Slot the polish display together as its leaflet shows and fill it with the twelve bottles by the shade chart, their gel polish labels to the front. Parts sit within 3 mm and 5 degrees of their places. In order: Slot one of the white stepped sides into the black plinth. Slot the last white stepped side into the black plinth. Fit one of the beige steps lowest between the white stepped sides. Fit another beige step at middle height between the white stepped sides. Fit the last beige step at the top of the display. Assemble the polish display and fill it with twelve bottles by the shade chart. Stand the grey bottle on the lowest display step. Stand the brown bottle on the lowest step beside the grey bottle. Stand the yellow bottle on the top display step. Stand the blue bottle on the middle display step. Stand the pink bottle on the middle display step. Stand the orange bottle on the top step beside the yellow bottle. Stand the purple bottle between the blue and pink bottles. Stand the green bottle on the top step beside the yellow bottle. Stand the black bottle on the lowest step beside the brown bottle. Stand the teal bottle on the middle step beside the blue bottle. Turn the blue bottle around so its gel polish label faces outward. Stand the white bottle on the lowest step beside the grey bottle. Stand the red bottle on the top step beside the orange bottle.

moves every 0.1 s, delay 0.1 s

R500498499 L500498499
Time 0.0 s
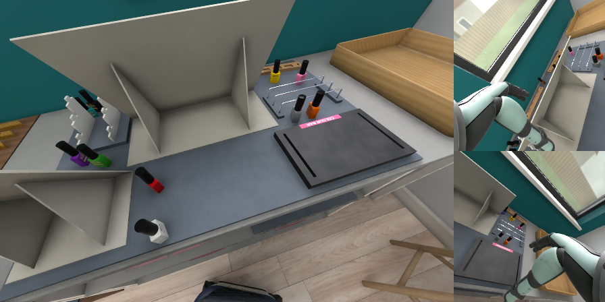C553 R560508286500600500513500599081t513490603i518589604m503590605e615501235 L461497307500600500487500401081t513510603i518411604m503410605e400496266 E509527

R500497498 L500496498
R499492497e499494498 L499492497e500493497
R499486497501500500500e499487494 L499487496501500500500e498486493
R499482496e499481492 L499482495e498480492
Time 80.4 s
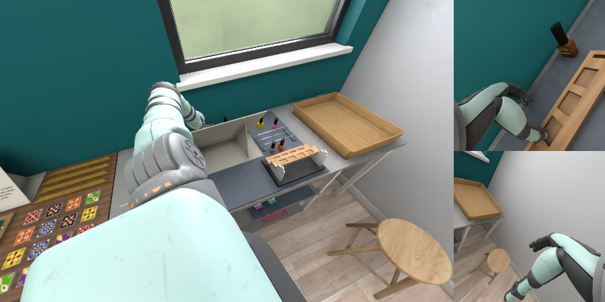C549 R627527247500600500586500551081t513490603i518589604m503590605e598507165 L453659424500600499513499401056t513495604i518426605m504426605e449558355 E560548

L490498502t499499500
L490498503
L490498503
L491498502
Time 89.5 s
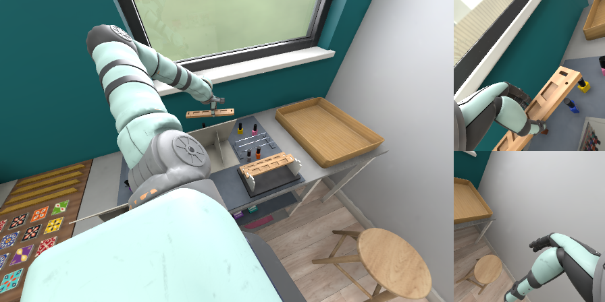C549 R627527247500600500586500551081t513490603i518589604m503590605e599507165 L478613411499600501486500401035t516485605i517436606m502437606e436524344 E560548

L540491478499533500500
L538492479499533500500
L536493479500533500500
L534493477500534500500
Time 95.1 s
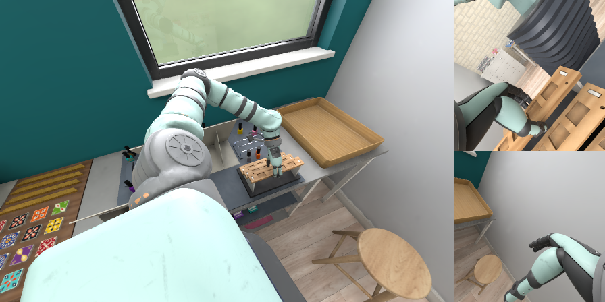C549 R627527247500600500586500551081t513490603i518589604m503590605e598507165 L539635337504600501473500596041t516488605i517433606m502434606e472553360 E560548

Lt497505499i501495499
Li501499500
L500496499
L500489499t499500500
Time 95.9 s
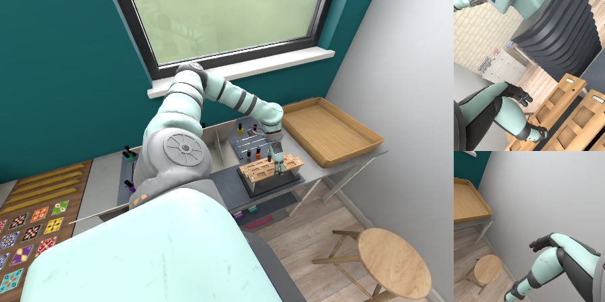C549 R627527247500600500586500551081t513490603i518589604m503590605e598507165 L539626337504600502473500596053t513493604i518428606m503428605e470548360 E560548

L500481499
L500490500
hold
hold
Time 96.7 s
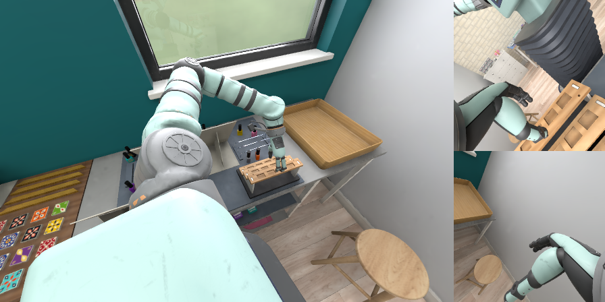C549 R627528248500600500586500551081t513490603i518589604m503590605e599508165 L540622337504600501473500596053t513493604i518428606m503428605e469545360 E560548

B537493500
B547492500
B551492499
B551492499
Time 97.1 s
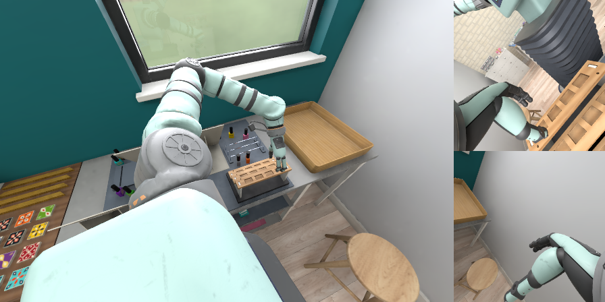C549 R628528248500600500586500551081t513490603i518589604m503590605e597508164 L540622338504600501473500596053t513493604i518428606m503428605e468546359 E560548

B546492500
B536493500
B524496500
hold
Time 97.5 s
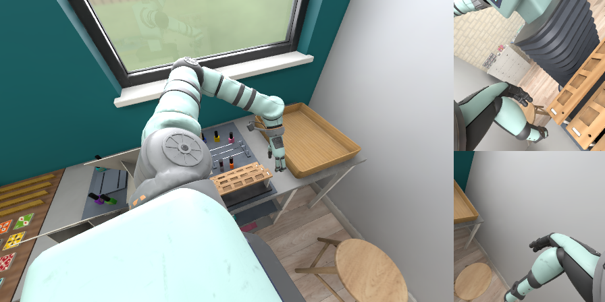C549 R626529247500600500586500551081t513490603i518589604m503590605e595507163 L538622337504600501473500596053t513493604i518428606m503428605e465545358 E560548

hold
hold
hold
hold
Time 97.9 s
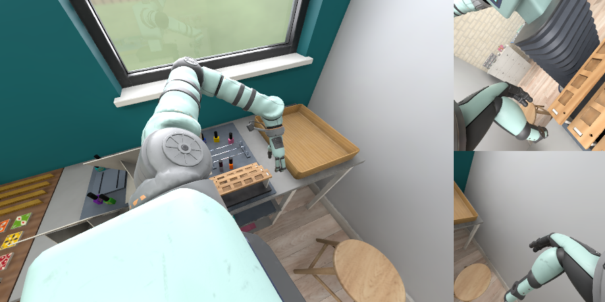C549 R627528247501600500586499551081t513490603i518589604m503590605e599507164 L539621337505600501473500596053t513493604i518428606m503428605e469545360 E560548

hold
hold
hold
hold
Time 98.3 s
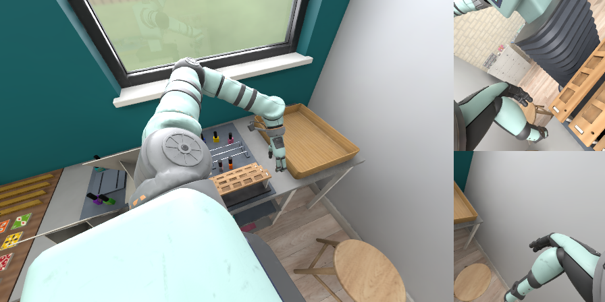C549 R627529248500600500586500551081t513490603i518589604m503590605e598508165 L539622337504600501473500596053t513493604i518428606m503428605e468545359 E560548

hold
L492502507501500500500t500497500i500501499m500503500
L485506517502499501500t500491500i500507499m500508500
L477510525503499502500t500488500i500511500m500512500
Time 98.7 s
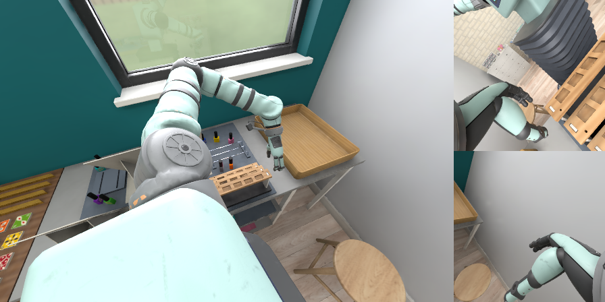C549 R627528248500600500586500551081t513490603i518589604m503590605e599508165 L537623340504600502473499596050t513492604i518429605m503429605e468545360 E560548

L470513531505499502500t500488500i500512500m500512500
L466514533506498502500t500492499i500505500m500502500
L465515532506498503500t500501500m500501500
L464515532506498503500t500499500i500502500m500502500
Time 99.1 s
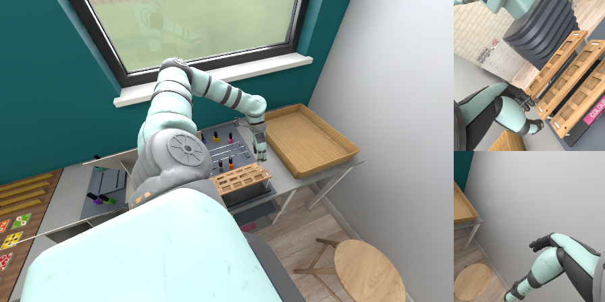C549 R627528248500600500586500551081t513490603i518589604m503590605e599508165 L522630355500599510470490595028t513480604i518440605m503439605e459545358 E560548

L464515532507497503500t501489498i499509498m500506499
L465516531507497504500t500499500i500501500m500501500
L464516530507498504500t500494499i500504500m500502500e495499497
L464516530506498503500t499504501i500497501m500499501
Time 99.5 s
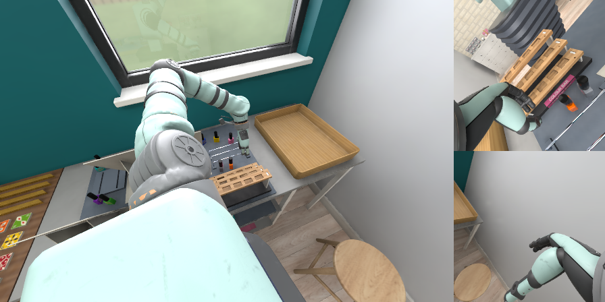C549 R627528248500600500586500551081t513490603i518589604m503590605e599508165 L505638370494598519467480592021t513476604i518444605m503442605e454544357 E560548

L466517528506498503500
L472517521505499502500
L481515514503499501500
L490508508502499501500
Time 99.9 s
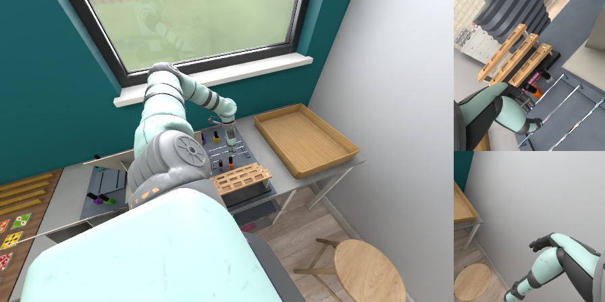C549 R627528248500600500586500551081t513490603i518589604m503590605e599508165 L493646380491597525466474590024t513479604i517443605m503442606e453547357 E560548

L497502502
L500499499
hold
hold
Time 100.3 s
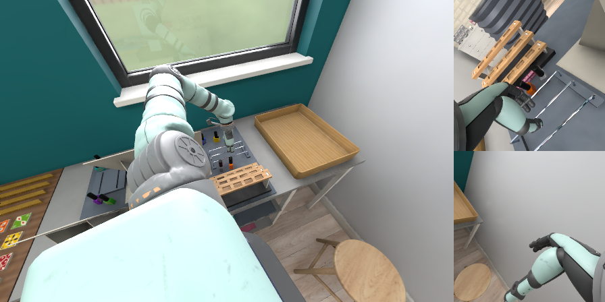C549 R627528248500600500586500551081t513490603i518589604m503590605e599508165 L492647381490596526466473590024t513479604i517443605m503442606e453548357 E560548

hold
L500507499
L501515499
L501515499
L500511499
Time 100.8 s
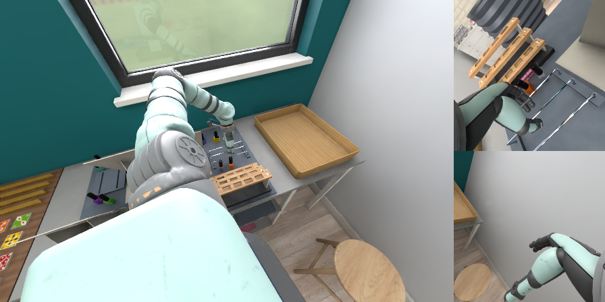C549 R627528248500600500586500551081t513490603i518589604m503590605e599508165 L493651381490596525466473590024t513479604i517443605m503442606e455551357 E560548

L499506499
L499502499
hold
hold
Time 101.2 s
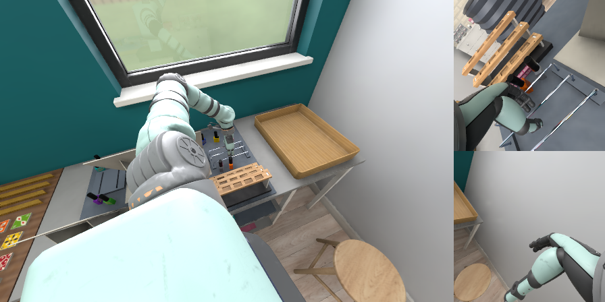C549 R627528248500600500586500551081t513490603i518589604m503590605e599508165 L493655381490596526466473590024t513479604i517443605m503442606e456554357 E560548

hold
Lt501488500i501509500m500511500
hold
Lt501490500i500509500m500511499
L500498498i499506500
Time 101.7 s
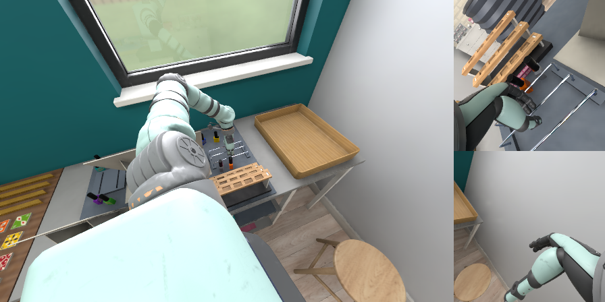C549 R627528248500600500586500551081t513490603i518589604m503590605e599508165 L493655381490596526466473590007t513470605i518450605m503451606e456554357 E560548

hold
Li500502500
hold
Lm501500501
